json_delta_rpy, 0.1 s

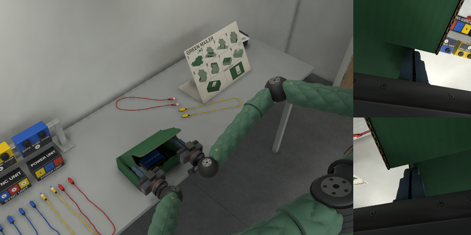R 761 222 114, 100 -5 -4, 5 100 5, 2. L 761 444 113, 100 5 -4, -5 100 -5, 2. Base. Camera -3 925 1296, 52 -48 -71, -68 -73 0

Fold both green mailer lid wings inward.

{"right": {"position": {"x": -0.1, "y": 0.8, "z": -0.3}, "rotation": {"roll": -0.2, "pitch": -0.2, "yaw": -0.1}, "grip": 0.00}, "left": {"rotation": {"roll": -0.1, "pitch": -0.1, "yaw": -0.1}, "grip": 0.00}}
